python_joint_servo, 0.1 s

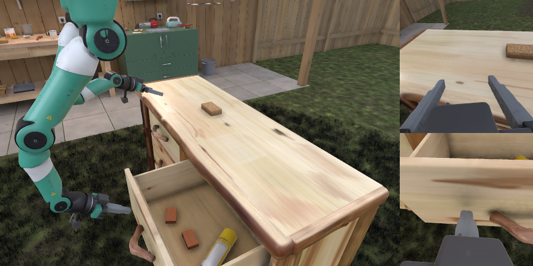R joints 0 -50 57 -4 44 7, -27 -188 765, 77 5 -63, 0 -100 -8, 0. L joints 17 -39 140 0 -40 0, 273 284 1016, 84 26 -48, 29 -96 0, 80. Torso joints 381. Base. Camera -100 -913 1495, 40 76 -51, 88 -47 0
right.servo_j([-0.005, -0.874, 0.998, -0.068, 0.761, 0.114])
right.gripper.move(0.000)
left.servo_j([0.301, -0.681, 2.447, 0.003, -0.697, -0.007])
left.gripper.move(0.080)
torso.move(0.381)
base.move(0.000, 0.000, 0.000)

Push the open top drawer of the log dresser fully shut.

right.servo_j([-0.008, -0.815, 0.944, -0.089, 0.680, 0.149])
left.servo_j([0.303, -0.681, 2.447, 0.005, -0.696, -0.010])
